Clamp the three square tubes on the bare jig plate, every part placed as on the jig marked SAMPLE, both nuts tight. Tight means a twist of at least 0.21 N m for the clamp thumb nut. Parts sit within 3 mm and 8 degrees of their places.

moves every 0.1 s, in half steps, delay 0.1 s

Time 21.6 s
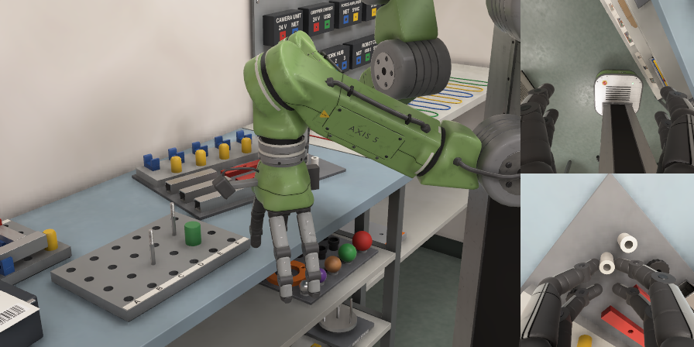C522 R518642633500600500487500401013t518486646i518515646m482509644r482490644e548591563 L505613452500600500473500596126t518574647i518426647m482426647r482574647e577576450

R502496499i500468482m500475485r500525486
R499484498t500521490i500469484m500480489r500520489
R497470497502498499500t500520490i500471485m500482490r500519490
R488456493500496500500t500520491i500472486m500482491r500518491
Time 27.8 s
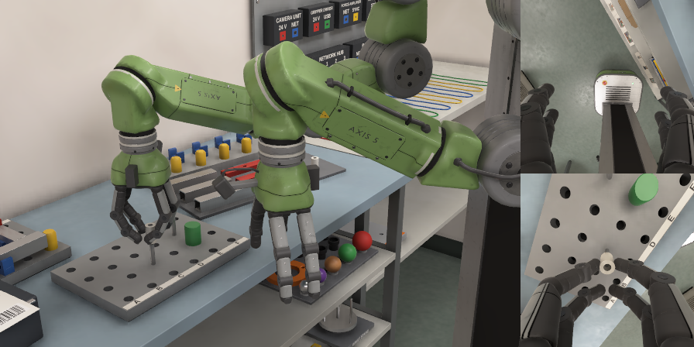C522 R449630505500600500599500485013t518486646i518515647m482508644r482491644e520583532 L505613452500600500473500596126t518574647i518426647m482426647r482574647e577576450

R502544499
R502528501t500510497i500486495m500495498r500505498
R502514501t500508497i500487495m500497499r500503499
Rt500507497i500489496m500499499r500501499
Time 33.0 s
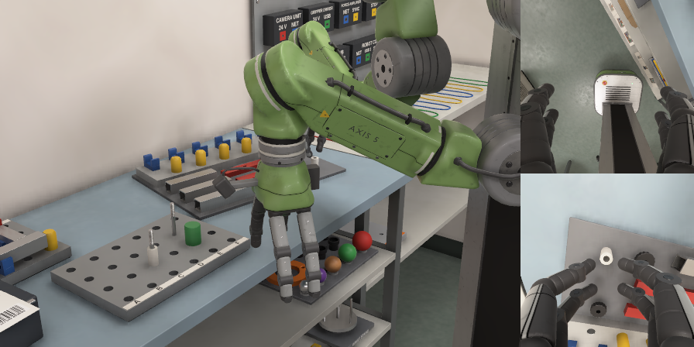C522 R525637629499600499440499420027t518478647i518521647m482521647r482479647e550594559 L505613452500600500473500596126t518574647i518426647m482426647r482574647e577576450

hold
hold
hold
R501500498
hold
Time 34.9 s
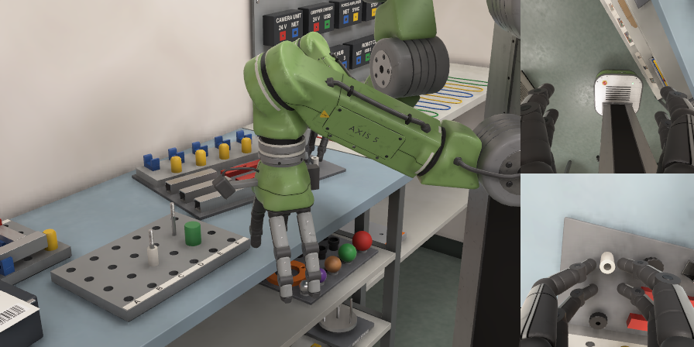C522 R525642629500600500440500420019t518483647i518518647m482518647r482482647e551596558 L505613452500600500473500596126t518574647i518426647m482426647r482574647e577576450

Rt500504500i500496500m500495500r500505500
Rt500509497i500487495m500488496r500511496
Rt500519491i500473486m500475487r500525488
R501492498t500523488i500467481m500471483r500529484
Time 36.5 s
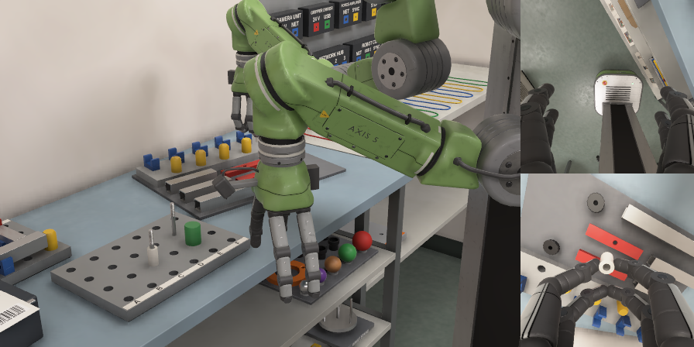C522 R486620620501600500463500407012t519486646i518514646m482505642r482494642e535583567 L505613452500600500473500596126t518574647i518426647m482426647r482574647e577576450

R401486450501476502500
R407486438499474502500
R414488428499472502500
R426492419501472502500
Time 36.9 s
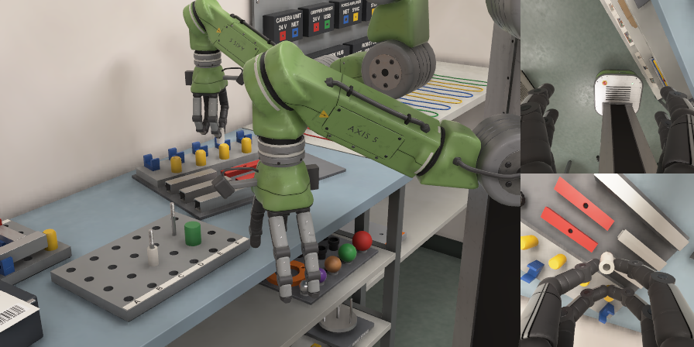C522 R465618608501600500481500402012t519486646i518514646m482505642r482494642e524580567 L505613452500600500473500596126t518574647i518426647m482426647r482574647e577576450

R436496408501472502500
R450496400499472502500
R463496394499474502500
R474498389499474502500
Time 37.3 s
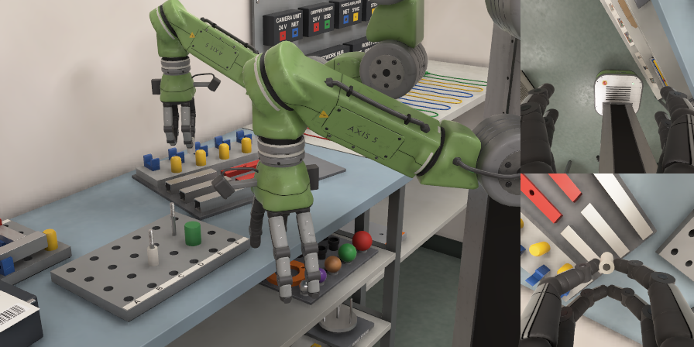C522 R452617587501600501502501400012t519486646i518514646m482505642r482494642e520580560 L505613452500600500473500596126t518574647i518426647m482426647r482574647e577576450

R484498386499476502500
R492498386498476501500
R500498386500478500500
R503498389500478500500
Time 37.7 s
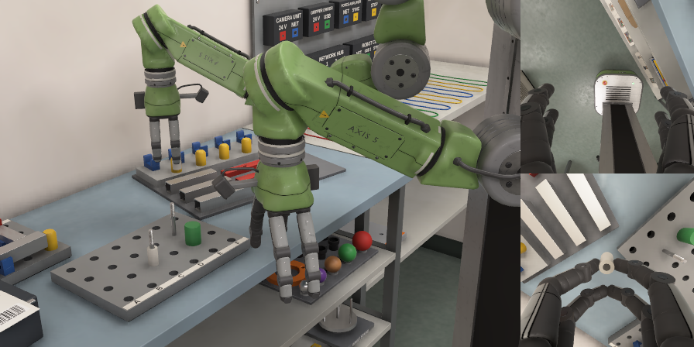C522 R450617562500600501519501402012t519486646i518514646m482505642r482494642e521581551 L505613452500600500473500596126t518574647i518426647m482426647r482574647e577576450

R507498395498480501500
R509500404498482499500
R509502417498484501500
R507506436498488501500
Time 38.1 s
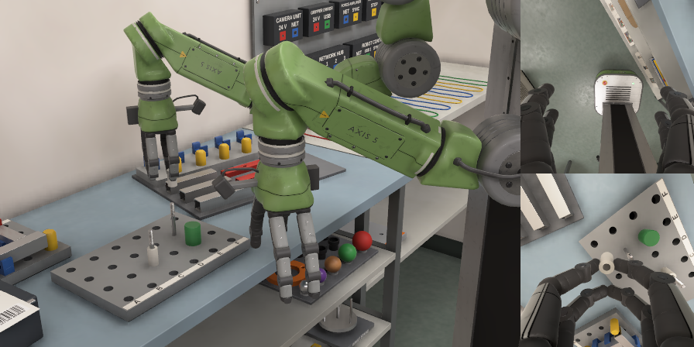C522 R450617541500600501533501406012t519486646i518514646m482505642r482494642e523582544 L505613452500600500473500596126t518574647i518426647m482426647r482574647e577576450

R504514455498492501500
R503514474
hold
hold
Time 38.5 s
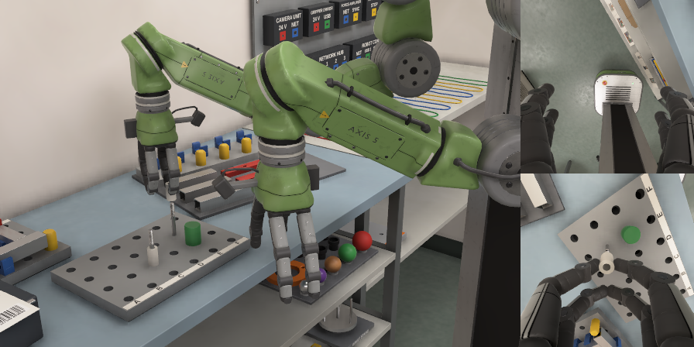C522 R451620535500600501536501407012t519486646i518514646m482505642r482494642e523584542 L505613452500600500473500596126t518574647i518426647m482426647r482574647e577576450

R502498499
hold
R504502499
R504506501
R502508501
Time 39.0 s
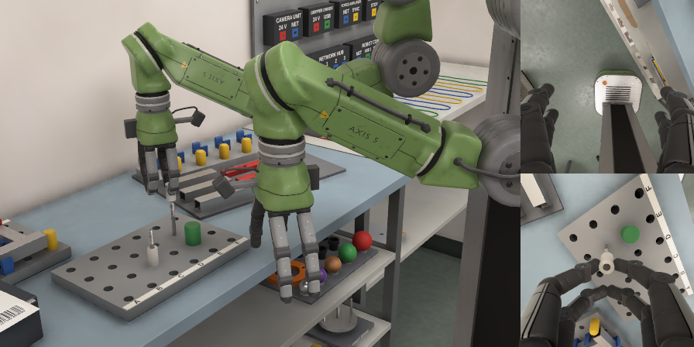C522 R451620535500600500536500407012t519486646i518514646m482505642r482494642e523585542 L505613452500600500473500596126t518574647i518426647m482426647r482574647e577576450

R501508502
R502508501500498500500e501498502
R502508499e504494501
R502504499
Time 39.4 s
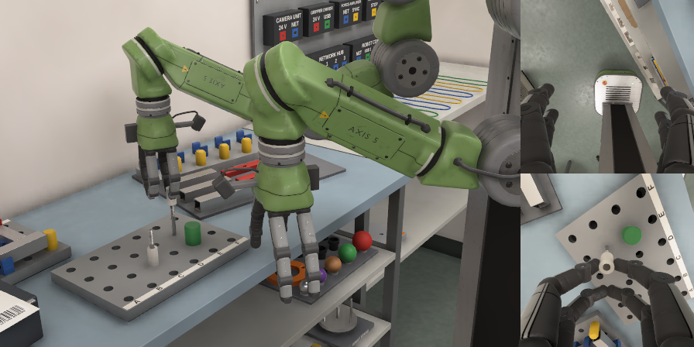C522 R451622535500600500537500407012t519486646i518514646m482505642r482494642e523585542 L505613452500600500473500596126t518574647i518426647m482426647r482574647e577576450

hold
hold
R502508499
R502520499
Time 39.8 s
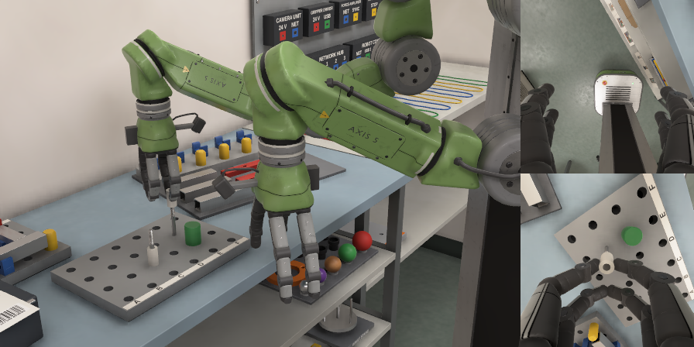C522 R451623535500600500537500407012t519486646i518514646m482505642r482494642e524585542 L505613452500600500473500596126t518574647i518426647m482426647r482574647e577576450

R502534499
R502544501
R502550501
R504552499
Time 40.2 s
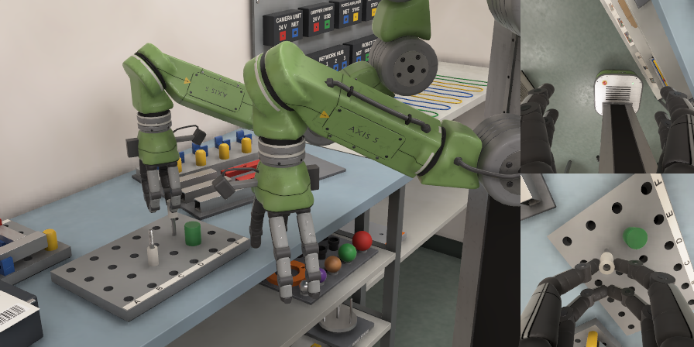C522 R451631535501600500537500407012t519486646i518514646m482505642r482494642e525590542 L505613452500600500473500596126t518574647i518426647m482426647r482574647e577576450

R504538499
R502520499t500515493i501480491
R502508501
hold
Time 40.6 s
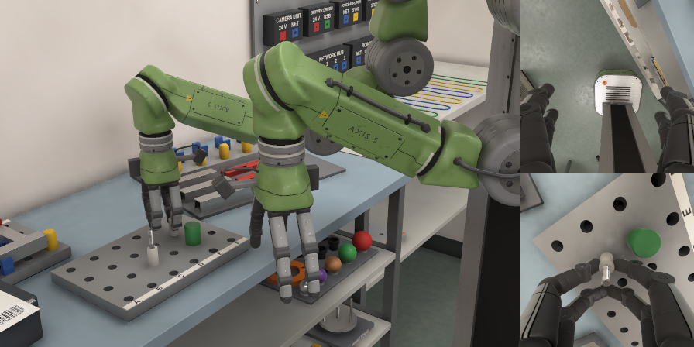C522 R451639535500600500537500407012t519486646i518514646m482505642r482494642e526593542 L505613452500600500473500596126t518574647i518426647m482426647r482574647e577576450

hold
hold
Rt500508497i500489496m500494498r500506498
Rt500500501i500499500m500499500r500501500
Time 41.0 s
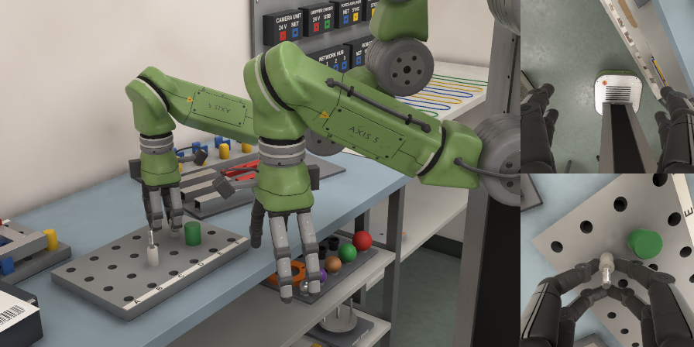C522 R451639535500600500537500407012t519486646i518514646m482506642r482494642e526593542 L505613452500600500473500596126t518574647i518426647m482426647r482574647e577576450

Rt500499500i500501500m500501500r500499500
Rt500498500i500501500m500502500r500498500
R502500499t500498499i500502499
Rt500498500i500502500m500503500r500497500
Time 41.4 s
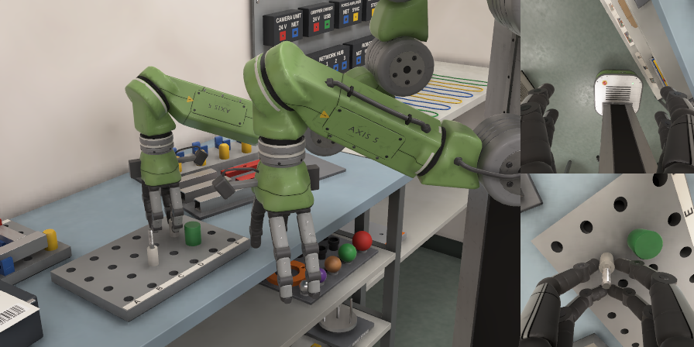C522 R451639535500600500537500407017t519483646i518516646m482508643r482492643e526593542 L505613452500600500473500596126t518574647i518426647m482426647r482574647e577576450

Rt500494500i500507500m500510502r500490502
Rm500512502r500488502
Rm500511503r500489503
Rt500498500m500508502r500493502
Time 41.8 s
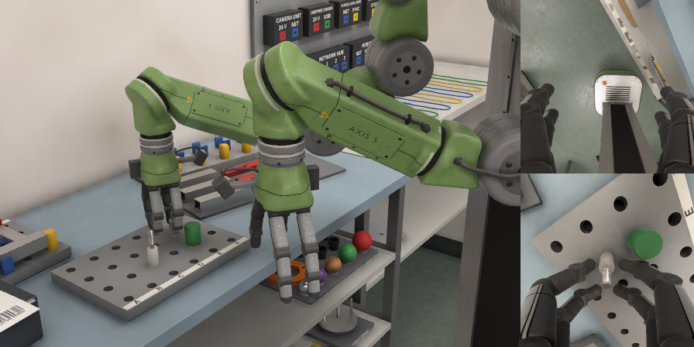C522 R451639535500600500537500407029t519478646i518522646m482518645r482481645e526593542 L505613452500600500473500596126t518574647i518426647m482426647r482574647e577576450

Rr500496501
hold
R502490499r500498500
R502476499
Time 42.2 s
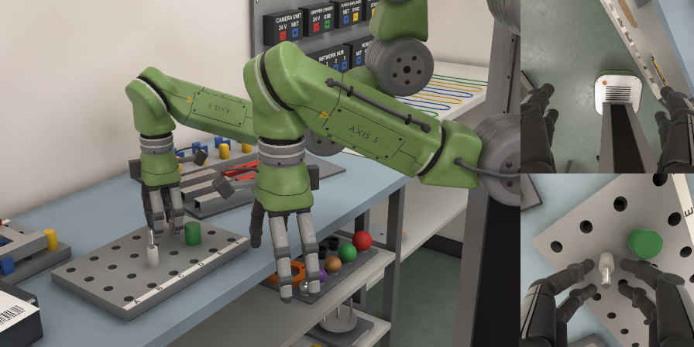C522 R451638535500600500537500407030t519477647i518523646m482522646r482478646e526593542 L505613452500600500473500596126t518574647i518426647m482426647r482574647e577576450

R502460499
R502446501
R506442515500504500500
R514446538500510500500
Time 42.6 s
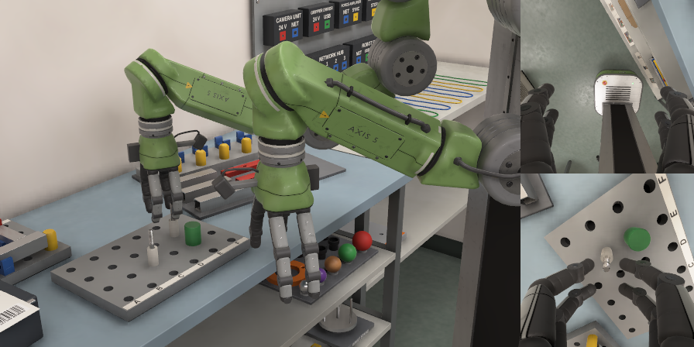C522 R451628536500600500536500407030t519477647i518523646m482523646r482477646e525589543 L505613452500600500473500596126t518574647i518426647m482426647r482574647e577576450

R524456564499518498500
R529470585499524498500
R534482601502526499500
R538492608502528499500
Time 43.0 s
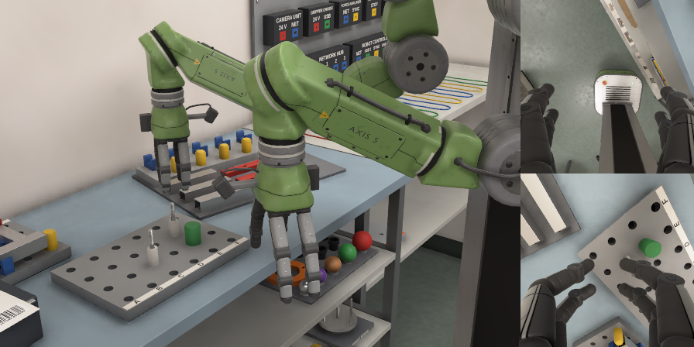C522 R457621553500600500521500402030t519477647i518523646m482523646r482477646e530585547 L505613452500600500473500596126t518574647i518426647m482426647r482574647e577576450

R538496610499530498500
R538498610501530498500
R538500608502528499500
R538500608502528499500
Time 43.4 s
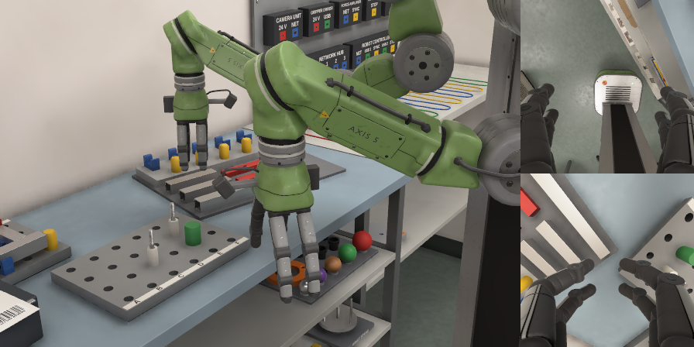C522 R465620576500600499499499400030t519477647i518523646m482523646r482477646e534584553 L505613452500600500473500596126t518574647i518426647m482426647r482574647e577576450

R538500610502528499500
R538500610502530499500
R538498608502530499500
R538500610502530499500
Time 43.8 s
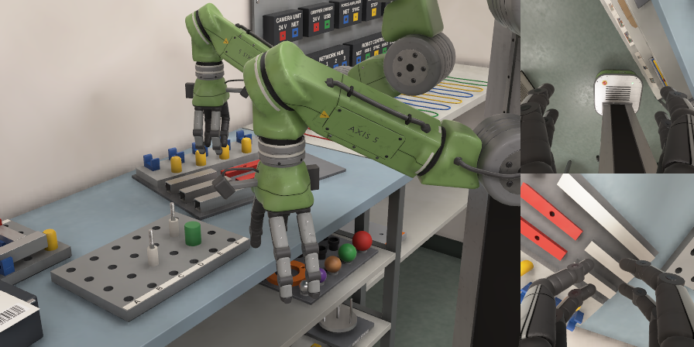C522 R473620599500600499478499402030t519477647i518523646m482523646r482477646e534584560 L505613452500600500473500596126t518574647i518426647m482426647r482574647e577576450

R538500608502528499500
R539498607502528499500
R539498607502528499500
R538498608502530499500
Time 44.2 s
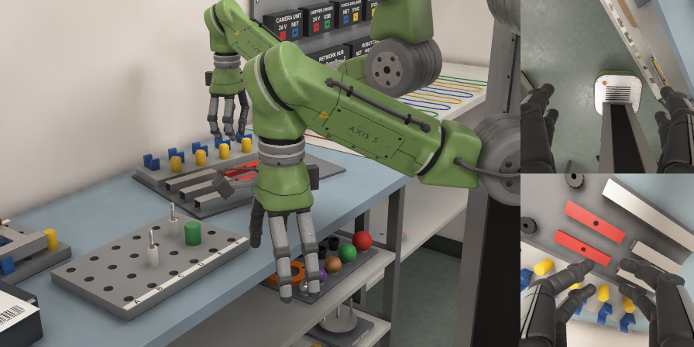C522 R481621623500600499458499409030t519477647i518523646m482523646r482477646e531583571 L505613452500600500473500596126t518574647i518426647m482426647r482574647e577576450

R538498608502530499500
R538498610504528499500
R538500608504528501500
R539502607502530501500
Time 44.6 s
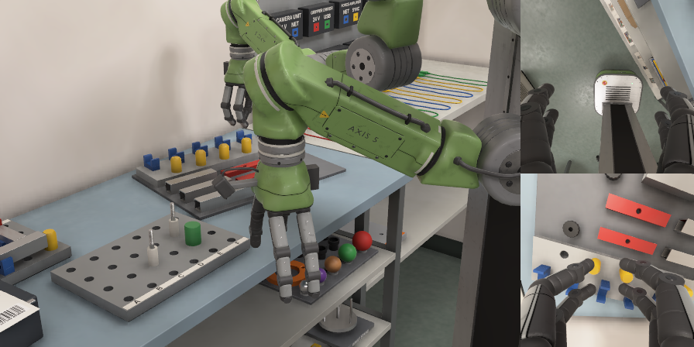C522 R489621646500600499440499420030t519477647i518523646m482523646r482477646e529581585 L505613452500600500473500596126t518574647i518426647m482426647r482574647e577576450

R538508604502528501500
R535514598502526501500
R530522587502524501500
R526530572504520499500
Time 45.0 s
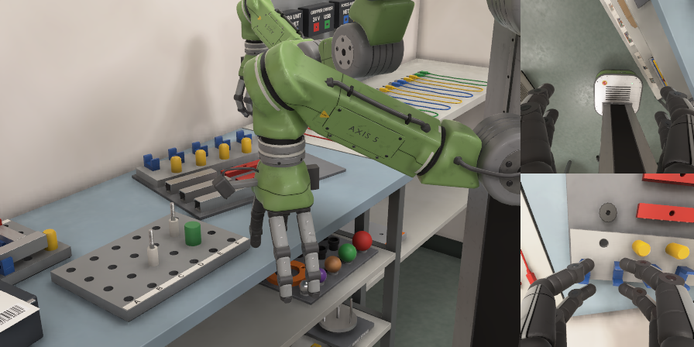C522 R496624667500600498425499434030t519477647i518523646m482523646r482477646e529576600 L505613452500600500473500596126t518574647i518426647m482426647r482574647e577576450

R517536547504514501500
R509538525
R504530507502504501500
hold
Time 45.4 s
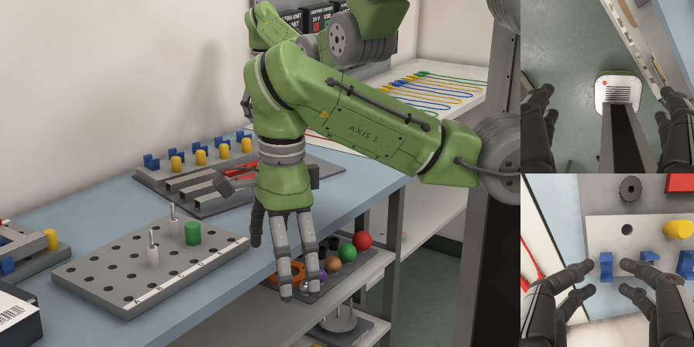C522 R499632675500600499421500439030t519477647i518523646m482523646r482477646e530576604 L505613452500600500473500596126t518574647i518426647m482426647r482574647e577576450

hold
R499498498
hold
R500502500
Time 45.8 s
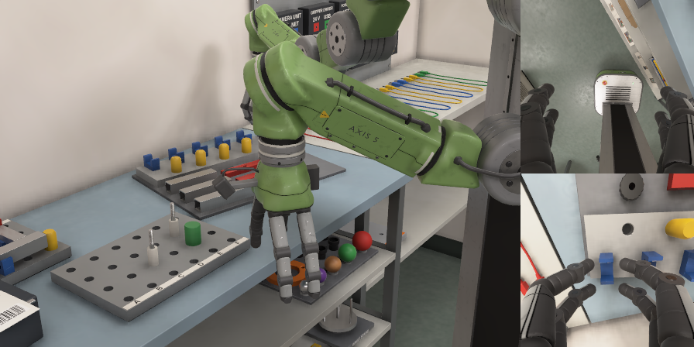C522 R499632675500600500421500439030t519477647i518523646m482523646r482477646e530576604 L505613452500600500473500596126t518574647i518426647m482426647r482574647e577576450

R500510500502498499500
R502516499
R502520499
R502516499
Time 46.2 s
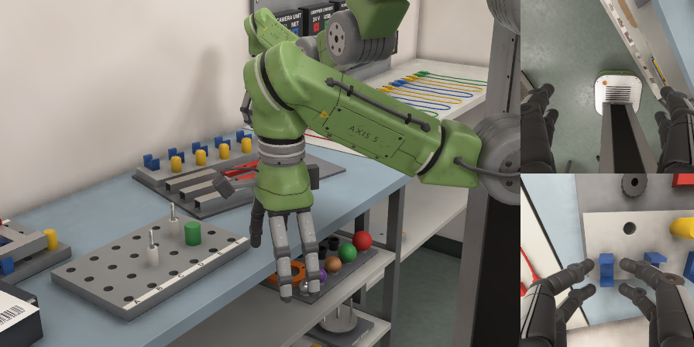C522 R499636675500600500421501439030t519477647i518523646m482523646r482477646e529577604 L505613452500600500473500596126t518574647i518426647m482426647r482574647e577576450

R501512498
R503506497
R503502497
hold
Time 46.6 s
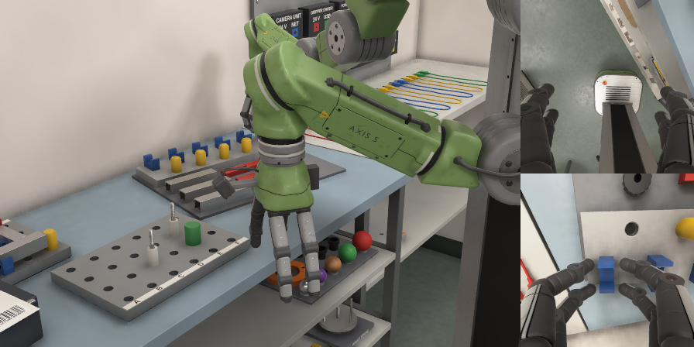C522 R499638675500600500421501439030t519477647i518523646m482523646r482477646e530577604 L505613452500600500473500596126t518574647i518426647m482426647r482574647e577576450

hold
Rt500505500i500496500m500496500r500504500
hold
Rt500505500r500504500
Rt500505500i500496500m500496500r500504500
Rt500505500i500496500m500496500r500504500
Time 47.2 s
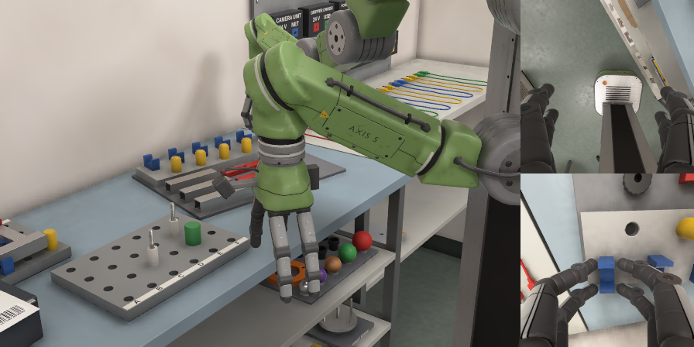C522 R499638675500600500421501439021t519482647i518519646m482519646r482480646e530577604 L505613452500600500473500596126t518574647i518426647m482426647r482574647e577576450

Rt500505500i500496500m500496500r500504500
Rt500499500i500501500m500496500r500504500
Rt500506497i500491497m500492497r500508497
Rt500519491i500473488m500475488r500525488
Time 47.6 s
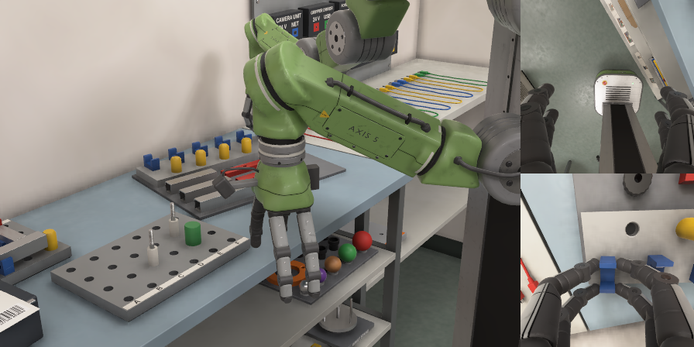C522 R499638675500600500421501439018t519484647i518518646m482516647r482483647e530577604 L505613452500600500473500596126t518574647i518426647m482426647r482574647e577576450

Rt500530483i500460475m500461475r500539475
R502490499t500532481i500457471m500458471r500542472
R502474499i500458472m500459472
R501458496500498500500r500540473
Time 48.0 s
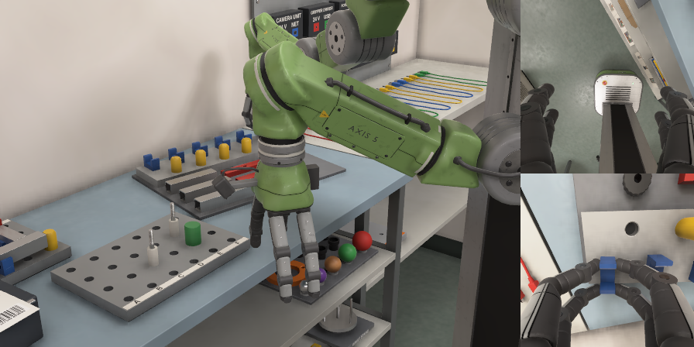C522 R499636675500600500421501439013t519487646i518516646m482515645r482486645e530577604 L505613452500600500473500596126t518574647i518426647m482426647r482574647e577576450

R499446490r500540474
R493444475500492500500
R483450451500484500500
R471462425498478501500
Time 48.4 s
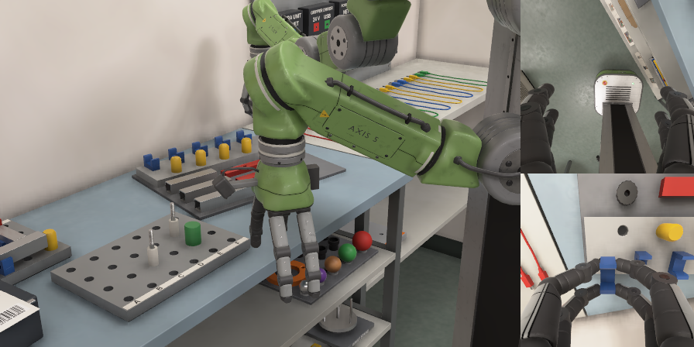C522 R496625670500600501425501434013t519487646i518516646m482515645r482486645e529577600 L505613452500600500473500596126t518574647i518426647m482426647r482574647e577576450

R466474404498472501500
R461484395498468499500
R459492389498466499500
R459496389498464501500
